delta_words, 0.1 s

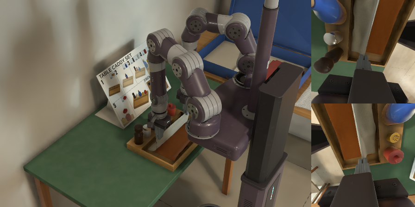R 141 1387 1674, 0 100 0, -81 0 59, 2. L 8 1387 1502, 1 100 -1, 81 -1 -59, 2. Base. Camera 2293, 0 62 78, 100 1 0

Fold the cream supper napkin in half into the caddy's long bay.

R right 21 down 24 near 14 tipaway 0 close 2 L right 21 down 23 near 14 tipaway 0 open 3 B500500500
